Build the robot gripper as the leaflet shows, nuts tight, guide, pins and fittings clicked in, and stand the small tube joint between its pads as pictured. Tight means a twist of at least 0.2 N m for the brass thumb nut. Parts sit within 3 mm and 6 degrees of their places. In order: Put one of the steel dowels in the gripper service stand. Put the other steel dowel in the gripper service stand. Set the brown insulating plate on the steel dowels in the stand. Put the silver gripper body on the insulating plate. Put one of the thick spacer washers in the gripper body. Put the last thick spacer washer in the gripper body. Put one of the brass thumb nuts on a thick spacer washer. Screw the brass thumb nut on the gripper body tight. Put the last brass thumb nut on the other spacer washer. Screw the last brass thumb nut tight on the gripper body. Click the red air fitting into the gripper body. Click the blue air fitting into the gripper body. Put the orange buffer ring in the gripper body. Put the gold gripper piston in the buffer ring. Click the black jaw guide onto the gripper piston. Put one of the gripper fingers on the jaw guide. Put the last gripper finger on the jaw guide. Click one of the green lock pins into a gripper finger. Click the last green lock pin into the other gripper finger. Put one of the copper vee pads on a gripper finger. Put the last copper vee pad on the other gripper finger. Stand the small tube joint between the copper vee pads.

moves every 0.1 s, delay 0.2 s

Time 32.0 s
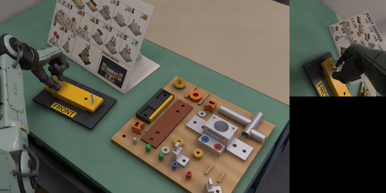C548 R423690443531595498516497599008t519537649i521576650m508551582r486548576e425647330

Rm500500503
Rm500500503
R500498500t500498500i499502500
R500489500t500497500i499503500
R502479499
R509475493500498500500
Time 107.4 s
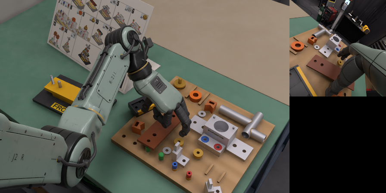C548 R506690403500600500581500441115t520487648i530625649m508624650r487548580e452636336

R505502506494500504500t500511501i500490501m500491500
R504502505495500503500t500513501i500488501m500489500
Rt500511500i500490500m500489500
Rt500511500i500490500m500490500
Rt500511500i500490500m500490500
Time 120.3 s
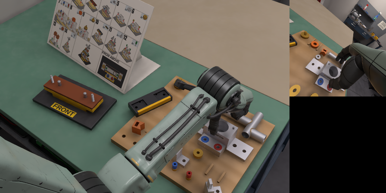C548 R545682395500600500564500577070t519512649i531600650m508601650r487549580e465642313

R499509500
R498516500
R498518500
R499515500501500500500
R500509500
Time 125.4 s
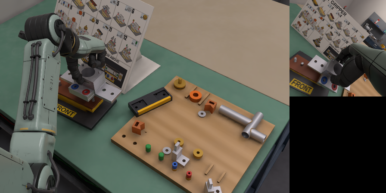C548 R447671432500600500554500584046t519524649i530589650m508589650r487551568e435643323

R486502504
hold
hold
hold
hold
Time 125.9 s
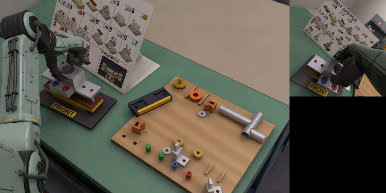C548 R434673437500600500553500585046t519524649i530589650m508589650r487551568e431641327

hold
R499499499500499500500
R499501499499499500500
R499502499
R499501499
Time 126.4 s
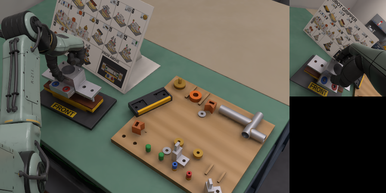C548 R434673437500600500552500585046t519524649i530589650m508589650r487551568e431642326

R500501499
R500501500
hold
hold
hold
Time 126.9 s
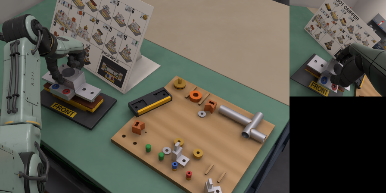C548 R434676437500600499552501586046t519524649i530589650m508589650r487551568e431642326

hold
hold
R500496498
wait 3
R500502500
R501508500
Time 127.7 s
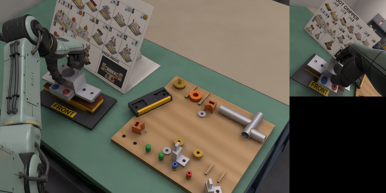C548 R434676436500600499552501586046t519524649i530589650m508589650r487551568e431642326

R501511499
R500509499
R500505499
R500503499t502528493i499486497m500487496r500501500
Rt500510498i500495499m500495499
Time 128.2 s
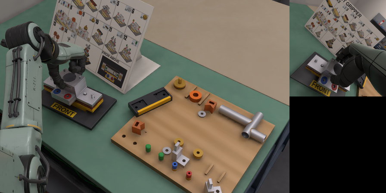C548 R434681436500600499552501586046t519524649i530589650m508589650r487551568e431642325

Rt500499500i500501500m500501500r500499500
Rr500499500
Ri500501500
Rt500500499m500501500
Rt500498500i500503500m500503500
Rt500493500i500507500m500506500r500499503
Rt500492500i500509500m500508500r500499506
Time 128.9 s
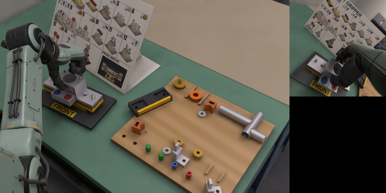C548 R434681436500600499552501586051t519521649i531591650m508591650r487550568e431642325

R500501500t500495500i500505500m500504500r500498508
Ri500501500r500499507
Ri500498500r500500505
Rr500500503
Rt500501500r500500502
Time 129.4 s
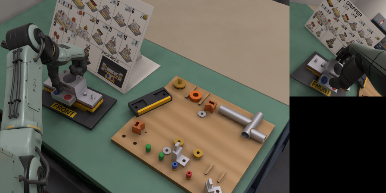C548 R434682436500600499552501586066t519514648i531599650m508598650r487548576e431642325

hold
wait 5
R500491500
R500482500
R500478501
R500480500
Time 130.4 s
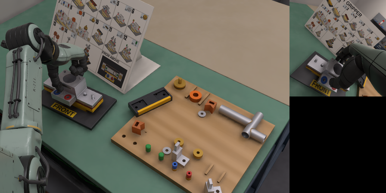C548 R434680436500600499552501586064t519515649i531598650m508598650r487548579e431642325

R500488500
R500496500
hold
hold
Rt500499500i500502500m500499499
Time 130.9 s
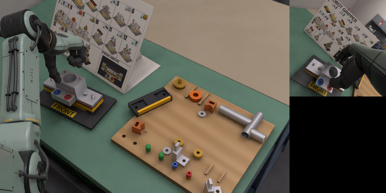C548 R434672436500600499552501586064t519515649i531598650m508598650r487548579e431641327

Rt500493501i498508501m499486495
Rt500484501i494515501m498465476
Rt500479500i493521500m499459454
Rt500480498i493518498m501473450
Ri494510497m501490472
Rm501497490
Rm500500495
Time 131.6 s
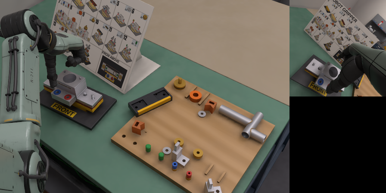C548 R434672436500600499552501586077t519492649i523621650m507554603r487548579e431641327

hold
Rm500501497
hold
hold
R509498498500504500500t500502501i500493502
R520498496500508500500t500505502i500489502
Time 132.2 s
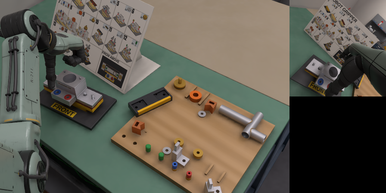C548 R434672436500600499552501586083t519487647i519625648m508553590r487548579e431641327

R530501494500512500500t500508501i500488501
R538504493500516500500t500510501i500489500
R541506492500517500500t500510500i500490500
R541507492500517499500t500510500i500490498
R541508492500517499500t500510500i500490492
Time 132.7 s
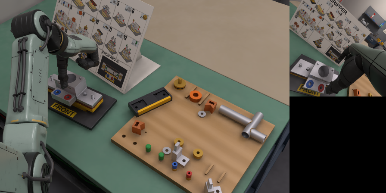C548 R446673434499600500566501575067t519495649i519610650m508553590r487548579e434642327

R540508492500517499500t500509498i501490486
R540508492500517499500t500510493i502491484
R541508492500517499500t501510487i502492489
R541507492500517500500t502510483i502491495
R540508492500517500500t502509487i501497499
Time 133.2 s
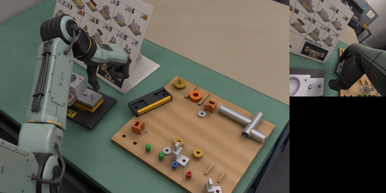C548 R469677429499600500587501550041t520512647i521592636m508553590r487548579e439641327

R540508492500517499500t501509493i500497500
R541507492500517499500t500503498i500498500
R541507491500517499500t500501499
R541508492500517499500
R540508492500517499500t500503500
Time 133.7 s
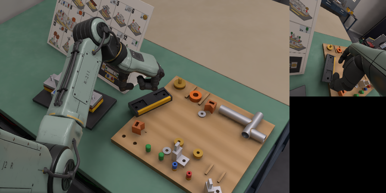C548 R491682424499600500598501519023t522527629i522584631m508553590r487548579e445639331

R540507492500517499500t500503500i500497499m500500499
R540508492499517499500t500501500i500500499m501500500
R540508492499517500500t500501499i500499499m501500500
R541508492500517500500t500501500i500501500m500500501
R540510492500517499500m499500500
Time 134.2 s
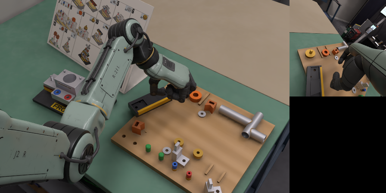C548 R514686419500600500599500486019t522529629i523582630m508552589r487548579e454634338

R535514492500515499500
R529519494500512499500
R517521496500507499500
R506521499
R500514500
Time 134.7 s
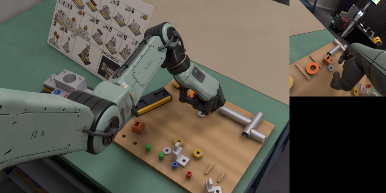C548 R534694415499600500591500458019t522530629i523582630m508552590r487548579e466624348

hold
R500499500501500500500
R500499500
hold
R500501501
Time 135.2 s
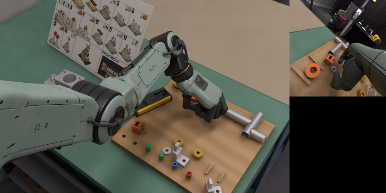C548 R536700415500600500590500456019t522530629i523582630m508552590r487548579e468621350

R500504504
R501508507
R501510506
R500510502499500500500
R500506500
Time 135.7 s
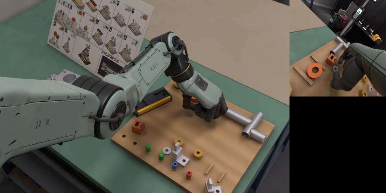C548 R536701416500600500590500456019t522530629i523582630m508552590r487548579e469618352

hold
hold
Rt500501500i500499501
Rt500505500i500496501
Ri500495500
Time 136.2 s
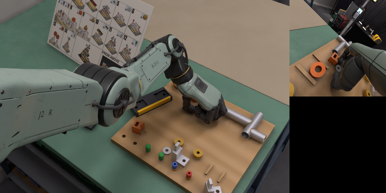C548 R536704417500600500590500456019t522530629i523582630m508552590r487548579e470615355

Rt500504500i500495500
Ri501495500
Rt500502500i501495500
Rt500502500i501495500
Rt500503500i500495500
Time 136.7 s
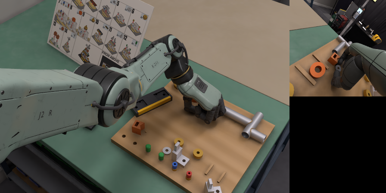C548 R536704417500600500590500456011t522535629i523577631m508552589r487548579e470615355

Rt500500499i500499499
Rt500502498i500497498m500500497r500500497
Rm500500496r500500496
Rt501504499i501496499
Rm500500496r500500497
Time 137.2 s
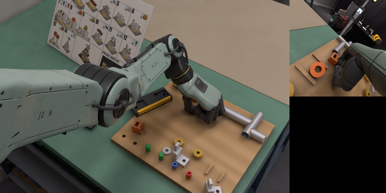C548 R536704417500600500590500456008t522535628i524574630m508552589r487549579e470615355

Rm500500496r500500497
Rt500503499m501500496r500500497
Rm501500496r500501497
R500498500
R500496500i500496498m500501497r500501498
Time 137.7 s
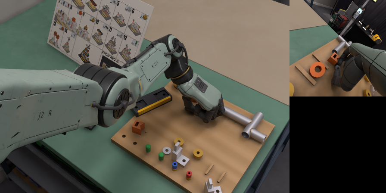C548 R536704417500600500590500456008t523536628i524573631m508552582r487549573e470615355

R500493500
R500489500r500501498
R500483500
R499478500
R494475501500498500500
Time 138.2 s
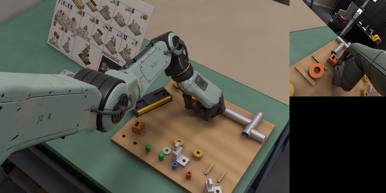C548 R536701417500600500590500456008t522536629i524573631m508553578r487550570e469617353

R488476503500494500500
R478481505500489500500
R469485507500484500500
R465489509500482500500
R465492509500482500500
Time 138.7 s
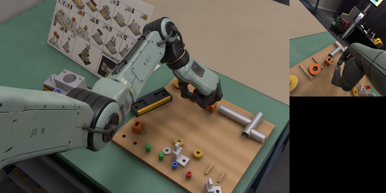C548 R531689418500600500594500465008t522536629i524573631m508553578r487551569e464625347

R465494509500482500500
R465494509500482500500
R465494509500482500500
R465494509500482500500
R465494509500481501500
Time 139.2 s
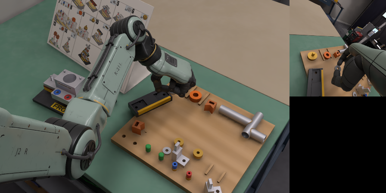C548 R511684423501600500600499498008t522536629i524573631m508553578r487551569e453634338

R465494509500481501500
R466494508500482500500
R465493509500482500500
R465494508500482501500
R465494509500482501500
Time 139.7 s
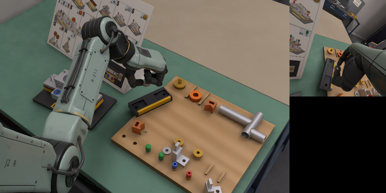C548 R494681428501600500595499530008t522536629i524573631m508553578r487551569e446639331

R465494509500482501500
R466493508500482501500
R465493508500482501500
R465494509500482501500
R465494509500482500500
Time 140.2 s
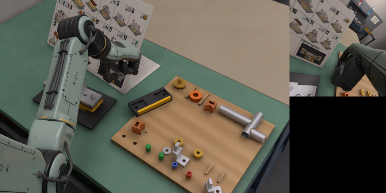C548 R473677433501600500577500563008t522536629i524573631m508553578r487551569e441641328

R465494509500482500500
R466494508500482501500
R466494508500482501500
R466494509501482501500
R465495509501482501500
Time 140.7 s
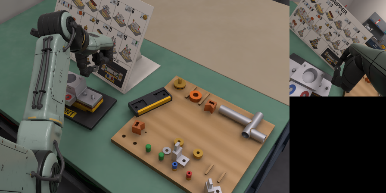C548 R453673438501600500551500586008t522536629i524573631m508553578r487551569e437641328

R465496509500482501500
R465498509500482501500
R465503508500482501500
R466509508500483501500
R468518508500483501500
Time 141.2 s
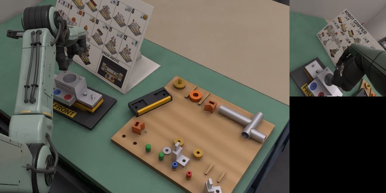C548 R434671444500600500519500598008t522536629i524573631m508553578r487551569e435640331

R472527507500485500500
R482531504500491500500
R492529502501496501500
R499518500
R502507499t499502499i501496498
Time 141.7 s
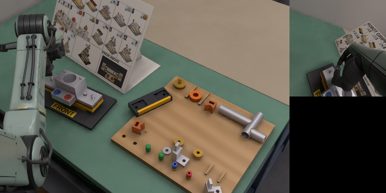C548 R418682448501600499491501600008t522536629i524573631m508553578r487551569e432638334

hold
hold
R499501499
R498502498
R499503498
